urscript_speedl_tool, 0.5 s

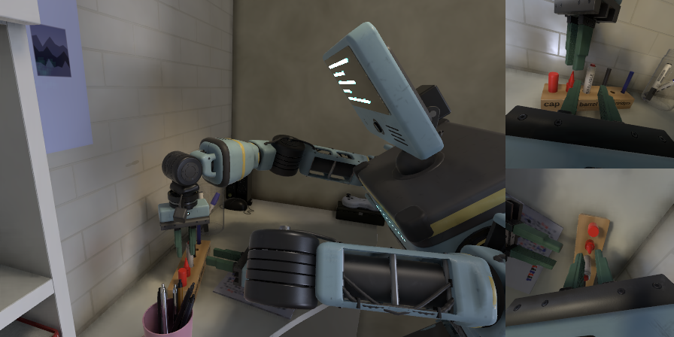R -151 392 635, 1 100 0, -93 1 -37, 19. L -82 418 650, -95 0 32, 32 0 95, 30. Base. Camera 496, 1 27 96, 100 -3 0

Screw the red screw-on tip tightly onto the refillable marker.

speedl(in_tool([0.000, 0.002, 0.092, -0.01, 0.01, 0.01]), a=5) # right
rq_move(176) # right
speedl(in_tool([0.000, 0.000, 0.000, 0.00, 0.00, 0.00]), a=5) # left
rq_move(185) # left
set_base([0.000, 0.000, 0.000])
